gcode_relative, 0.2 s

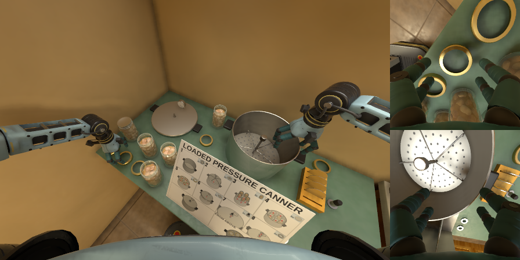R 403 -354 225, 0 0 -100, -27 -96 0, 79, tips 19 -48 131, 19 47 131, -19 47 131, -19 -47 131. L 449 361 63, 1 0 -100, 99 13 1, 77, tips 18 46 131, 19 -46 131, -19 -46 131, -19 45 131. Base. Head 0 53. Camera 127 0 682, 60 0 -80, 0 -100 0

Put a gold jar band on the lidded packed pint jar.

T1 G91 G1 X0.0 Y0.0 Z0.0 A0.0 B0.0 C0.0 S79.5
T2 G91 G1 X0.9 Y0.9 Z-23.6 A0.0 B0.0 C0.0 S76.4
